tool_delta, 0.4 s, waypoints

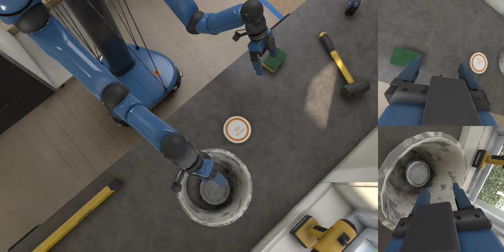R 76 888 9, 54 75 -38, 73 -64 -24, 60. L 294 959 453, 41 79 -45, -58 -16 -80, 94. Camera 2014, -1 98 21, 100 1 0

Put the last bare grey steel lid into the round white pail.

R502511435493498501534 L500500500500500500500
